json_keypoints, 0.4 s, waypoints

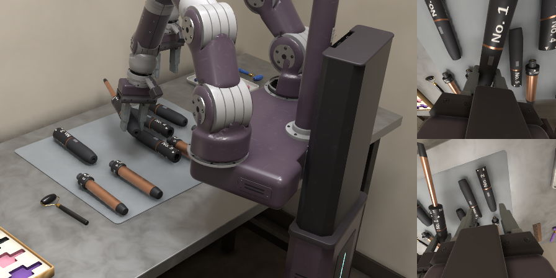R 461 -233 1007, 0 1 -100, -33 -94 -1, 56. L 409 1 947, 8 12 -99, -63 -77 -14, 34. Base. Camera -497 1322 1814, 40 -78 -49, -87 -49 7
{"right": {"points": [461.8, -234.3, 1127.3, 474.0, -197.0, 1007.6, 448.7, -269.1, 1006.9]}, "left": {"points": [399.3, -13.3, 1066.0, 391.8, -19.7, 943.5, 425.4, 21.6, 951.1]}, "base": [0.0, 0.0, 0.000]}

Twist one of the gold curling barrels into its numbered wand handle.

{"right": {"points": [460.9, -235.7, 1127.4, 472.4, -199.7, 1007.2, 448.4, -272.3, 1007.5]}, "left": {"points": [426.7, -5.4, 1041.5, 421.1, -13.2, 921.5, 432.0, 3.6, 921.6]}, "base": [0.1, -0.2, 0.000]}
